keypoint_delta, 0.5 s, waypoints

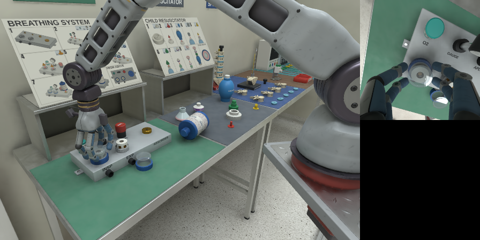R -267 395 617, 1 100 1, 31 -1 95, 49, tips 19 -32 146, 18 33 146, -18 33 147, -18 -33 147. Base. Camera 472, 0 42 91, 100 0 0

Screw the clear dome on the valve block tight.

R500500500511500526489500474t499510499i500489499m500490499r500512498 B500500500
